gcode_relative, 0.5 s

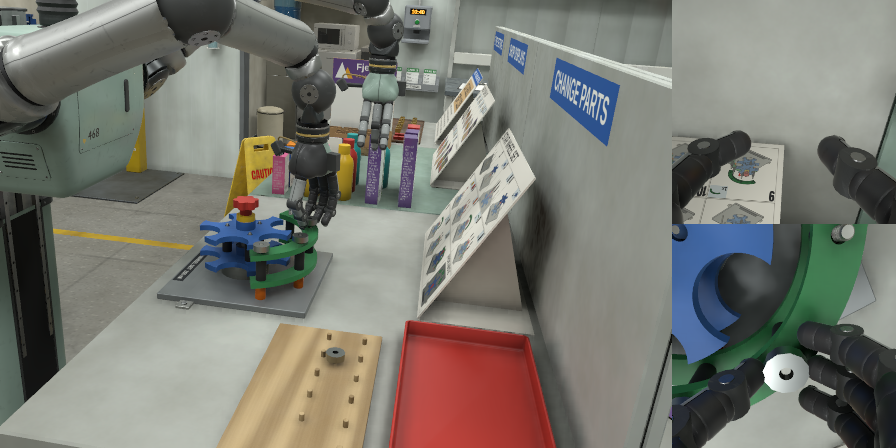R 501 46 118, 1 4 -100, 42 91 4, 23, tips 0 -20 145, 23 17 147, 0 21 147, -23 16 146. L 588 327 215, 0 -1 -100, 0 100 -1, 41, tips 0 30 145, 23 -102 129, 0 -28 146, -23 -100 131. Base. Camera 704 -1021 495, -13 93 -34, 98 16 6

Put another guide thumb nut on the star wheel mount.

T1 G91 G1 X-0.9 Y0.2 Z-0.3 A0.4 B-0.2 C-31.2 S24.0
T1 M100 (thumb) 0.0 -2.3 0.5
T1 M100 (index) 0.0 1.1 0.0
T1 M100 (middle) 0.0 5.3 1.2
T2 G91 G1 X0.0 Y0.0 Z0.0 A0.0 B0.0 C0.0 S41.3
